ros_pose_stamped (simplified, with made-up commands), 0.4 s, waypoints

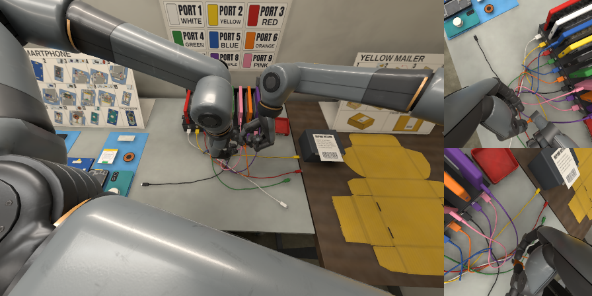R 423 46 127, -42 60 -68, 5 -73 -68, 0, tips 17 34 108, 25 56 109, 6 45 64, -14 43 56. L 392 65 158, 41 -61 -68, 29 -62 73, 15, tips 17 -31 124, 25 -63 125, 6 -63 125, -13 -40 66. Base. Head 18 58. Camera 116 22 577, 51 17 -84, 31 -95 0
right_pose: {position: {x: 0.4229, y: 0.0457, z: 0.1272}, orientation: {x: -0.910, y: -0.100, z: 0.193, w: 0.352}}
right_gripper: {position: 0.0000}
right_thumb: {thumb_x: 0.0171, thumb_y: 0.0338, thumb_z: 0.1078}
right_index: {index_x: 0.0247, index_y: 0.0560, index_z: 0.1095}
right_middle: {middle_x: 0.0056, middle_y: 0.0447, middle_z: 0.0637}
right_ring: {ring_x: -0.0136, ring_y: 0.0429, ring_z: 0.0562}
left_pose: {position: {x: 0.3917, y: 0.0653, z: 0.1576}, orientation: {x: 0.889, y: 0.220, z: 0.139, w: 0.376}}
left_gripper: {position: 0.0150}
left_thumb: {thumb_x: 0.0171, thumb_y: -0.0311, thumb_z: 0.1235}
left_index: {index_x: 0.0249, index_y: -0.0625, index_z: 0.1249}
left_middle: {middle_x: 0.0056, middle_y: -0.0626, middle_z: 0.1248}
left_ring: {ring_x: -0.0131, ring_y: -0.0398, ring_z: 0.0664}
base: {forward: 0.0000, left: 0.0000, turn_left: 0.000}
head: {pan: 0.318, tilt: 1.005}

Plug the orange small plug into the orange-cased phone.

right_pose: {position: {x: 0.4231, y: 0.0452, z: 0.1273}, orientation: {x: -0.910, y: -0.100, z: 0.193, w: 0.353}}
right_gripper: {position: 0.0002}
right_thumb: {thumb_x: 0.0189, thumb_y: 0.0437, thumb_z: 0.1034}
right_index: {index_x: 0.0238, index_y: 0.0463, index_z: 0.1040}
right_middle: {middle_x: 0.0056, middle_y: 0.0447, middle_z: 0.0636}
right_ring: {ring_x: -0.0134, ring_y: 0.0425, ring_z: 0.0564}
left_pose: {position: {x: 0.4156, y: 0.0477, z: 0.1326}, orientation: {x: 0.900, y: 0.152, z: 0.146, w: 0.382}}
left_gripper: {position: 0.0149}
left_index: {index_x: 0.0249, index_y: -0.0617, index_z: 0.1244}
left_ring: {ring_x: -0.0131, ring_y: -0.0398, ring_z: 0.0665}
head: {pan: 0.319, tilt: 1.005}
